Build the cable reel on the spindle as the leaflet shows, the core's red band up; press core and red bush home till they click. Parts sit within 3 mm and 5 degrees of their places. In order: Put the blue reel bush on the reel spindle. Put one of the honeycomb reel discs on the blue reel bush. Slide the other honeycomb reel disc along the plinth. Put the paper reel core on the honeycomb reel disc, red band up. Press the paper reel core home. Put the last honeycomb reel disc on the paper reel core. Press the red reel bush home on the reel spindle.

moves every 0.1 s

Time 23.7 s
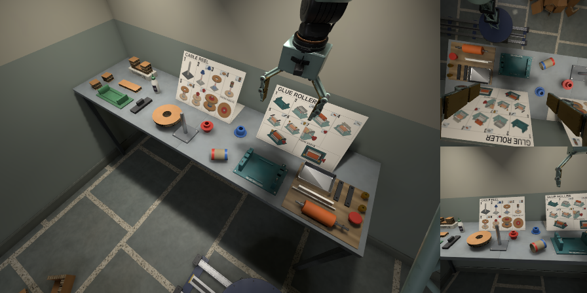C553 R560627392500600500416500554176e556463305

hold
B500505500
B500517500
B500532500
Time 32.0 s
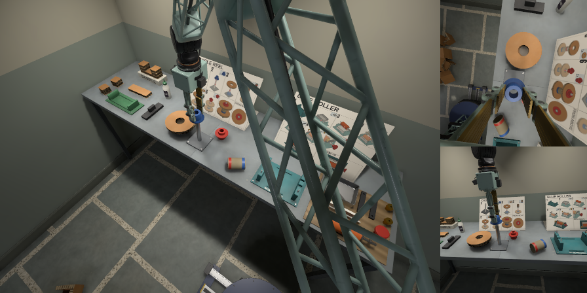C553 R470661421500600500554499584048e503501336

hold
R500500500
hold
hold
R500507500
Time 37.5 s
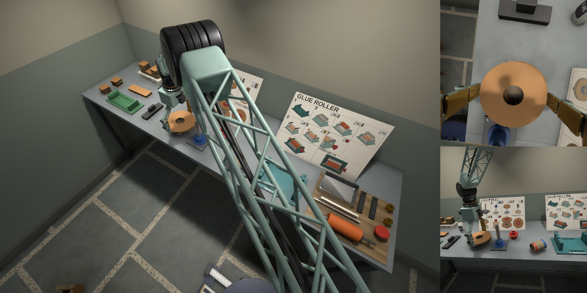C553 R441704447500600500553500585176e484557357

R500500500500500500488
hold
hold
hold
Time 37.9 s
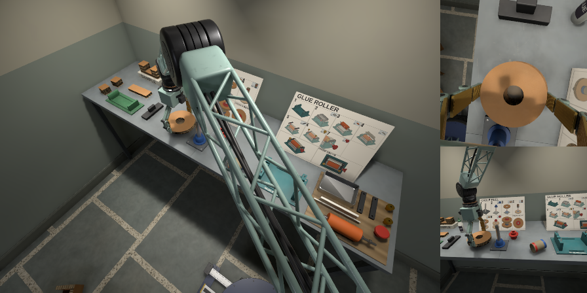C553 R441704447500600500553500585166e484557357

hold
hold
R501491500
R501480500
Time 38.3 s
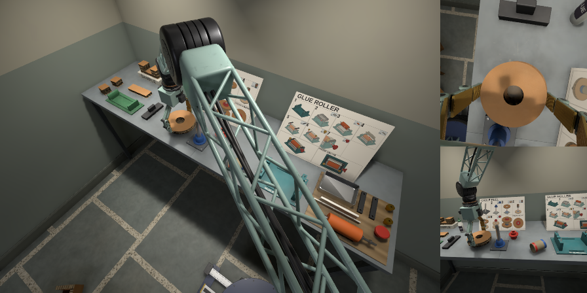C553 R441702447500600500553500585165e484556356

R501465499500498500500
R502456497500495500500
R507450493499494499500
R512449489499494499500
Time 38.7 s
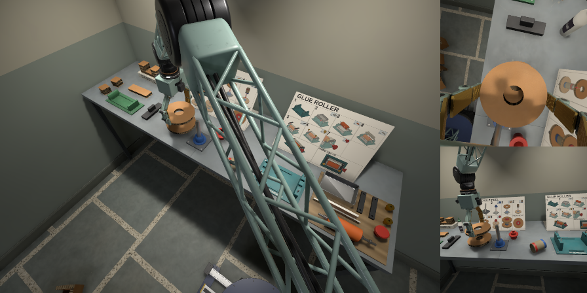C553 R443683445500600501547499588166e486542352

R519453483499493500500
R526458476498493500500
R533468470498494499500
R537479466498494499500
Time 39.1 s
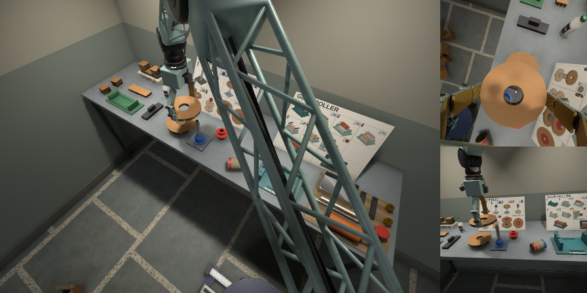C553 R455667434499600502538498592165e494519344

R538491464498493499500
R536500467498494499500
R527507475497496499500
R517509484497497499500
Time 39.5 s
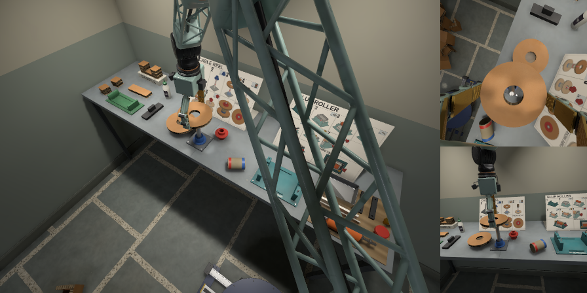C553 R468667422498600502531499595165e502505339

R508507492
R502504498
hold
R500501500499500499500
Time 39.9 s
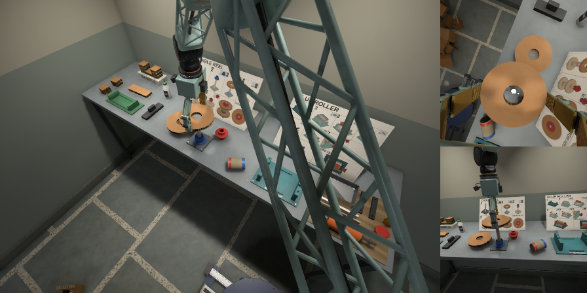C553 R469669421499600500530500595165e502505339

R500500500
hold
hold
hold
R500510500
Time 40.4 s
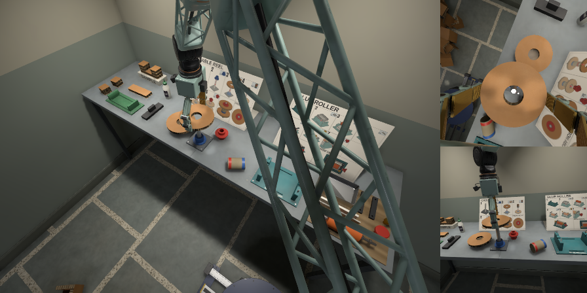C553 R469669421500600500530500595165e502506339

R501522501
R500536501
R500544500
R500549499
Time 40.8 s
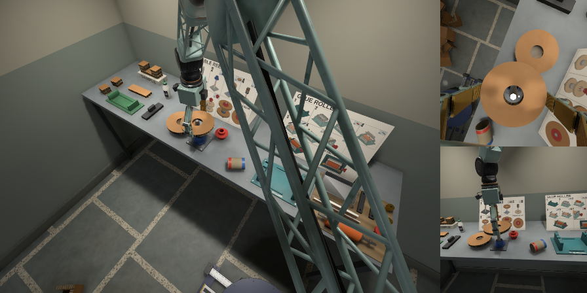C553 R469682421500600499530501595165e500514344

R500549500
R500542500
R500534500
R500525500
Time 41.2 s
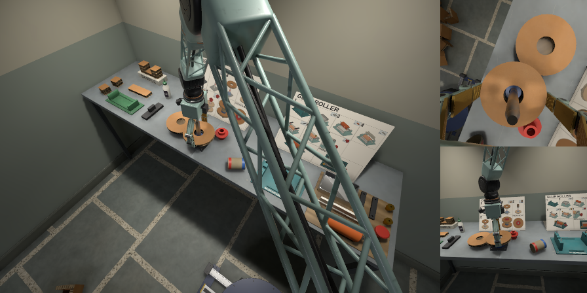C553 R470701421500600499530501595165e498527351

R500518500
R500514500
R500513500
R500513500
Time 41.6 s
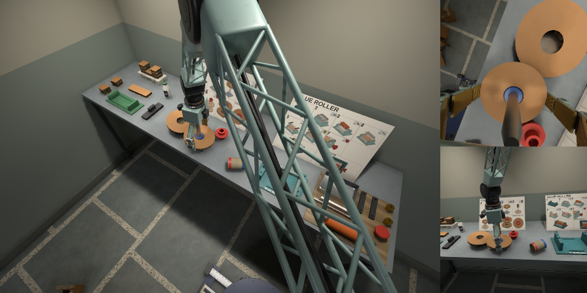C553 R469708421500600500530501595165e497532353

R500512500
R500507500501500500500
hold
hold
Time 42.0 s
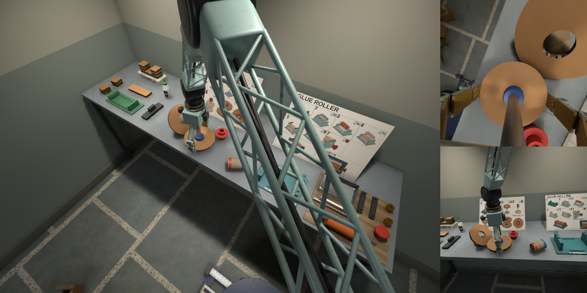C553 R469711421500600500530500595165e497533353

hold
R500501500500500500510
hold
hold
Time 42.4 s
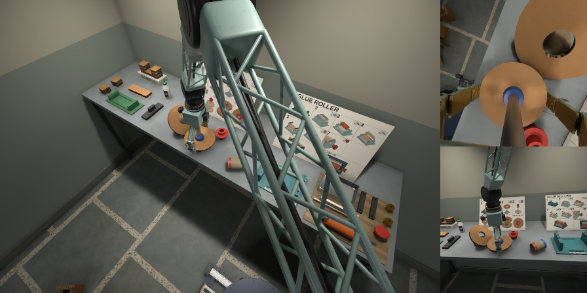C553 R469711421500600500530500595175e497534353

hold
hold
hold
hold
hold
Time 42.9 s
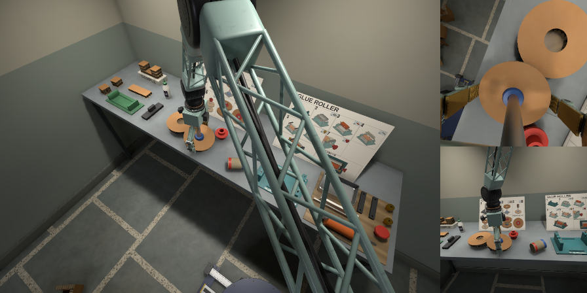C553 R469711421500600500530500595175e496534353

R500491500
R500482500
R496476504500502500500
R491479509499504500500
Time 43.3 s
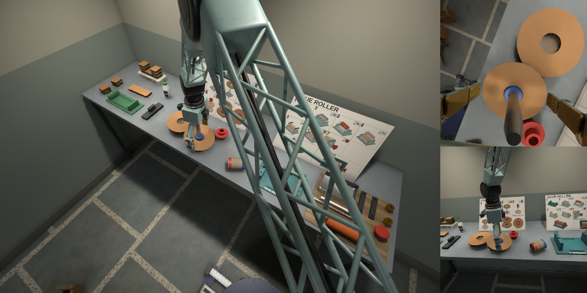C553 R469705422500600501531499595175e497529352

R480484521499508500500
R470490532500511500500
R463497539500513499500
R462501539500513500500
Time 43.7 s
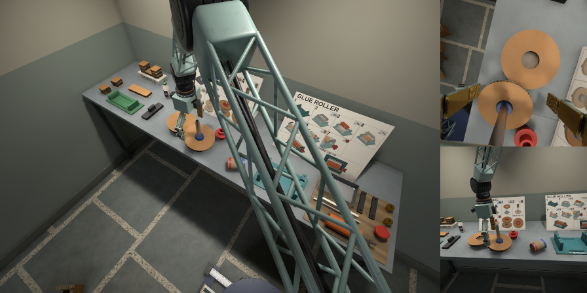C553 R458699434500600499545500589175e492537353

R463503538501510500500
R467505536502505501500
R474507527
R483508518
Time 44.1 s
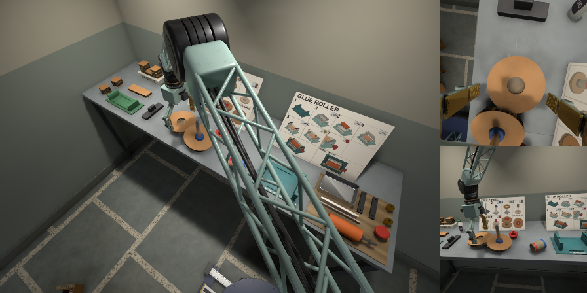C553 R444701447501600498554501584175e486556357

R491506509
R497503503502500501500
hold
hold
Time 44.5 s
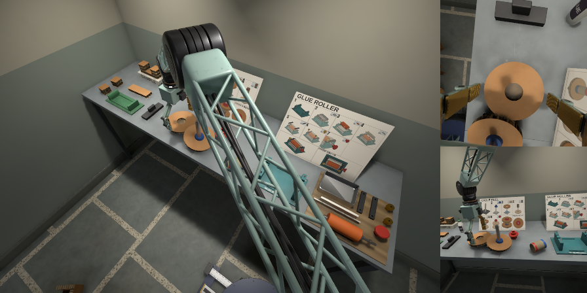C553 R442702450500600499554500584175e485559358

hold
hold
hold
R500507501
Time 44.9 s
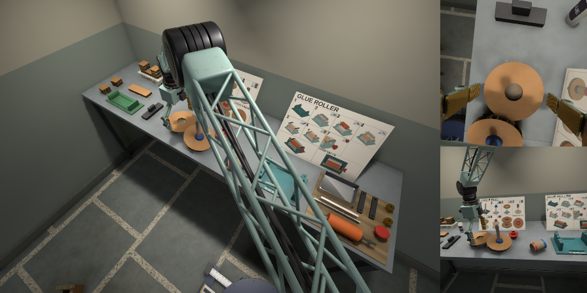C553 R442702450500600500554500584175e485558357

R500513501
R500516501
R500512501
R500507500
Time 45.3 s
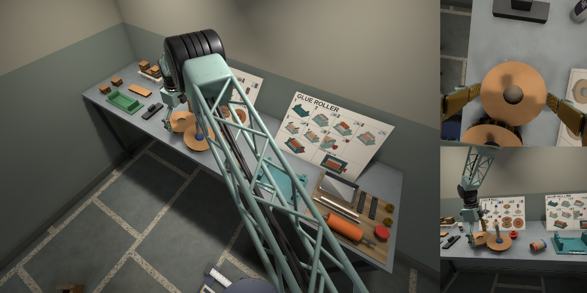C553 R442707450500600500553500584175e484563358

hold
hold
hold
R499500500500500500488
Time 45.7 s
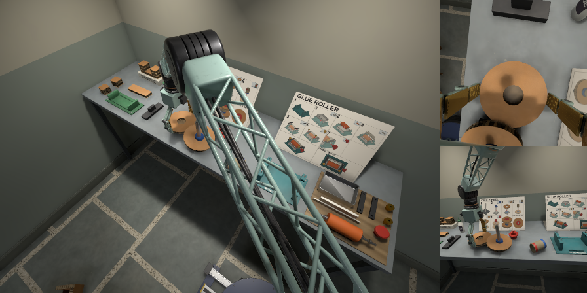C553 R442708450500600500553500584175e484563358

hold
hold
hold
hold
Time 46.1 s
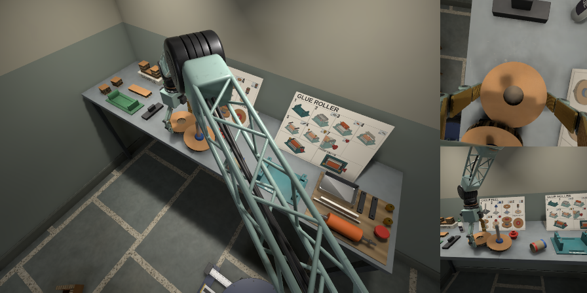C553 R441708450500600500553500584166e484563358

hold
R498500503
R496499505
R494499506
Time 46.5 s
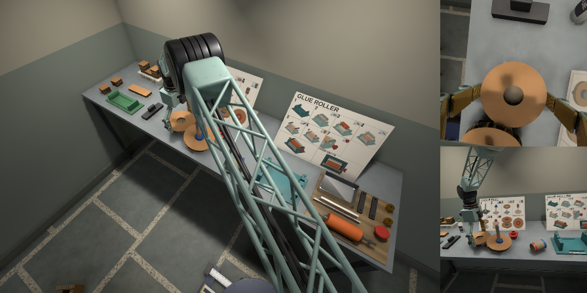C553 R440708451500600500554500584166e484564359

R494500506
R495502506
R496503505
R497501503
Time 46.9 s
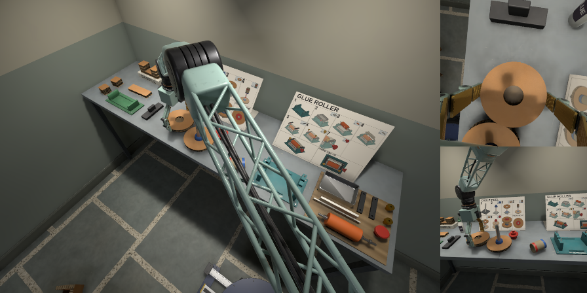C553 R438708454500600500554500584166e483569359

hold
hold
hold
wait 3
R500501500500500500509
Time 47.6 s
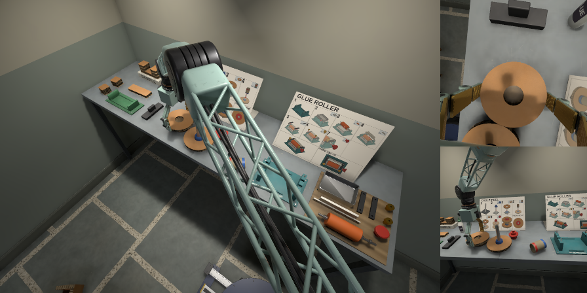C553 R438708454500600500554500584166e483569359

hold
hold
hold
R500494501
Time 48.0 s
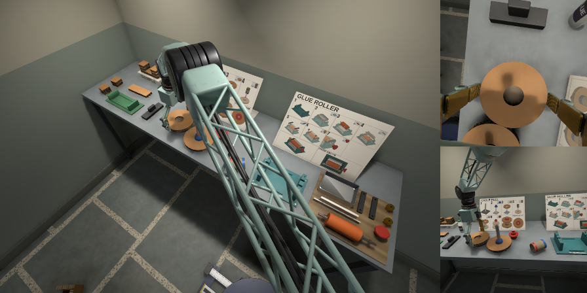C553 R438708454500600500554500584175e483569359

R500486501
R504478496500499498500
R512474487498497494500
R521476476497494490500
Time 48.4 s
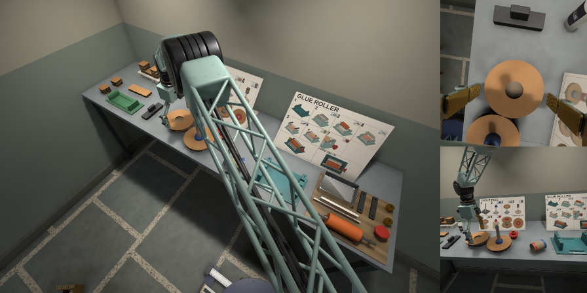C553 R440700451503600499552499586175e483561357

R530479468496493488500
R536483462495493486500
R538486460494492485500
R537489460494492484500
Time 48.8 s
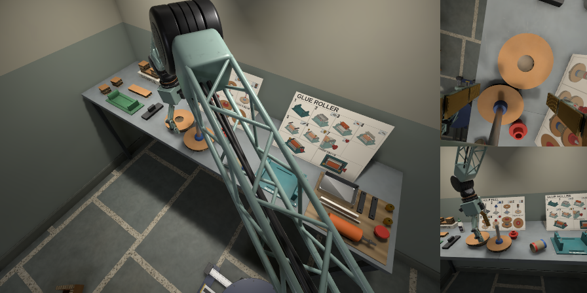C553 R455693437520598497541495591175e482544352

R538491459494492484500
R538492460494493484500
R539493460494493484500
R539494460494493483500
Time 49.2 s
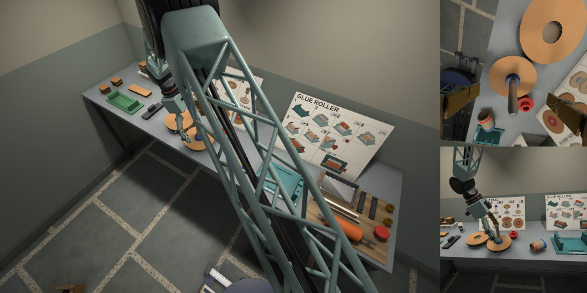C553 R471689420539592495529493595175e481533346

R538495459494493483500
R538496460494493484500
R539497460494493484500
R539498460494493484500
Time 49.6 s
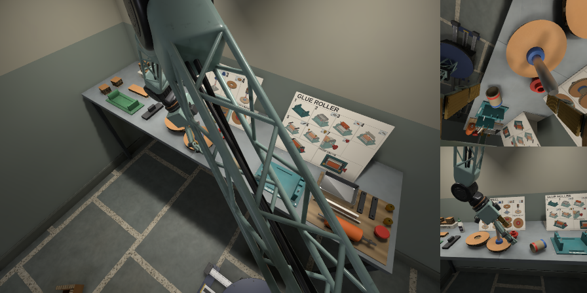C553 R488687403557582496516493598175e478527341

R538500460495493484500
R538501461495493484500
R537503463495493485500
R531506470495494487500
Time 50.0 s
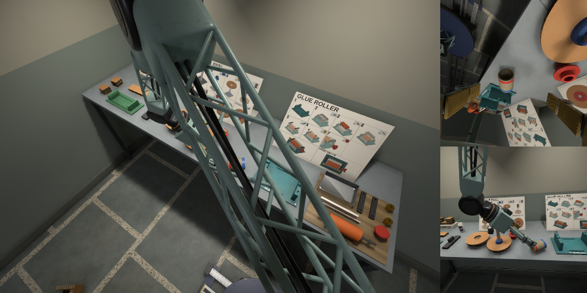C553 R504688386572569500504497600175e474526338

R522508479496496490500
R512507489498499493500
R505505495499500496500
R501501499
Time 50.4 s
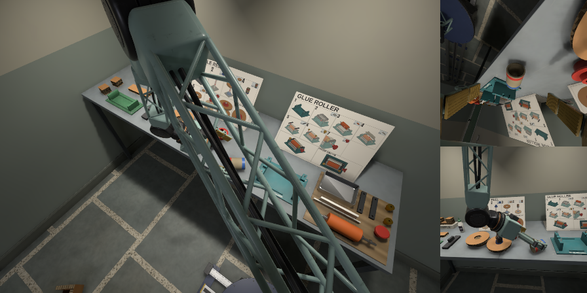C553 R511690380578562501500499600175e471530339

hold
hold
hold
hold
hold
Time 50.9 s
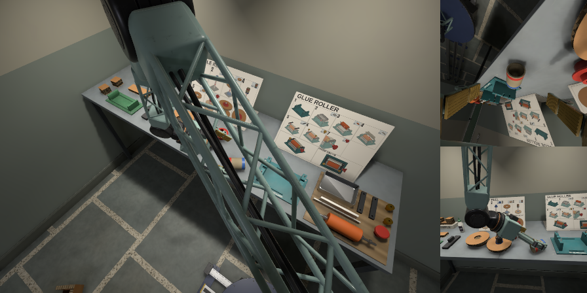C553 R511690380579562500500500600175e471531339

R502508500500500500460
R504516500500501500460
R506521500500501500460
R506520500500500500460
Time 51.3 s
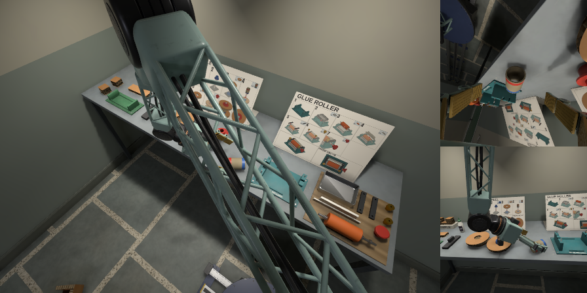C553 R512696380579561499501500600161e471536341

R506520499500499500460
R506520499500499500460
R505518500500500501460
R504516500500500501465
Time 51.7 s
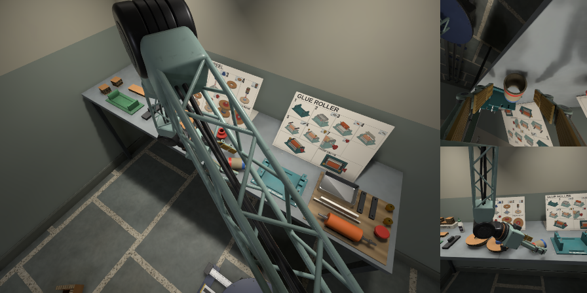C553 R515704380579561499501500600110e471543345

R503510500
hold
hold
hold
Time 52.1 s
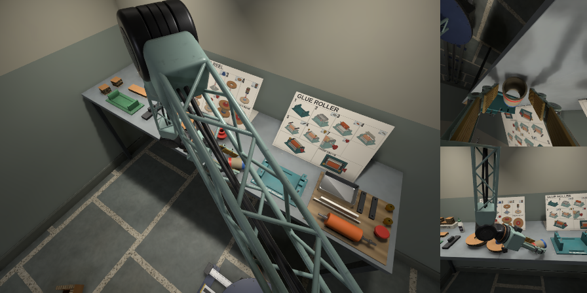C553 R516707380579561499501500600090e471545345

hold
R500500500500500500465
hold
hold
hold
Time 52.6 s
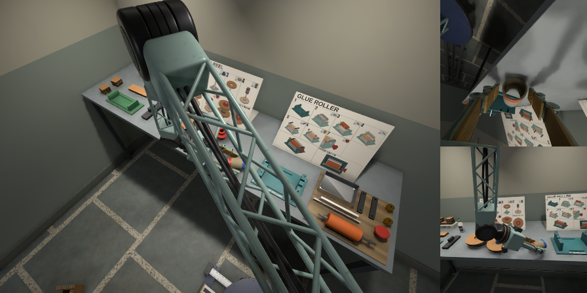C553 R516707380579561500500500600079e471545345

hold
hold
hold
hold
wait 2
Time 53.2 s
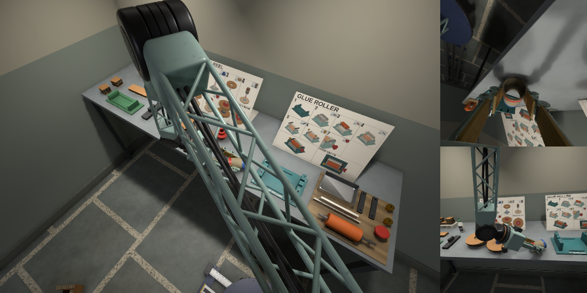C553 R516707380579561500500500600057e471545345

R500490500
R499479501500500502500
R496470503500499509500
R494467505499498515500
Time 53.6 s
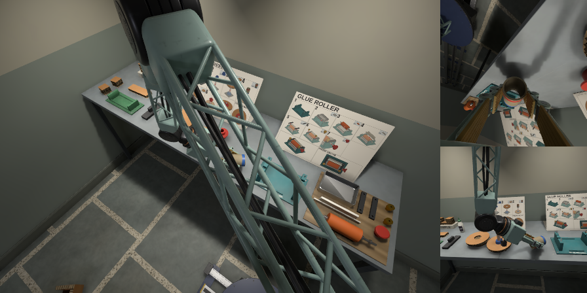C553 R515698381574567501499500600057e474535343

R491464509498498519500
R486463514497499522500
R483463518496499525500
R479462521496498527500
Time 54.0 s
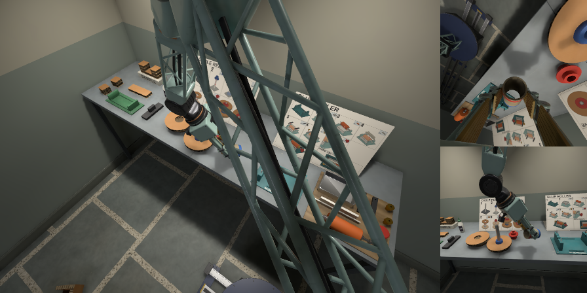C553 R508682387549587500494503600057e490509336

R477462523496498527500
R475464525497498527500
R475467526497498527500
R475470526497498527500
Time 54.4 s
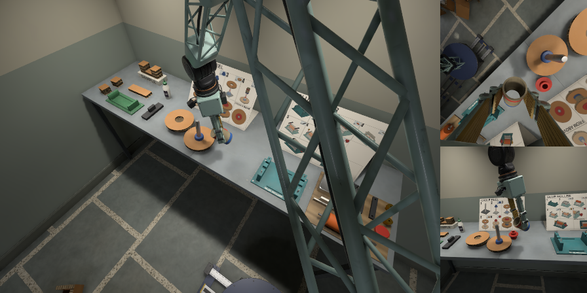C553 R497667397516599497489505599057e507492330

R474472526497498527500
R473473528497498526500
R472474529497498527500
R469477531497498528500
